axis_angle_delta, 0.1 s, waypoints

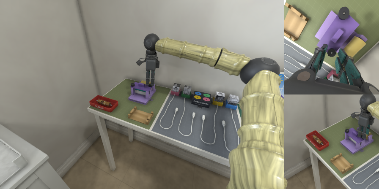R 741 -381 129, 0 0 -100, 87 -50 0, 35. Base. Head -25 34. Camera 131 -39 497, 75 -35 -56, -42 -91 0

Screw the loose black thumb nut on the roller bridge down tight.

position: 0.0 0.0 -0.6; rotation: 0.00 0.00 1.00 26.7
base: 0.0 0.0 0.0
head: 1.0 0.4
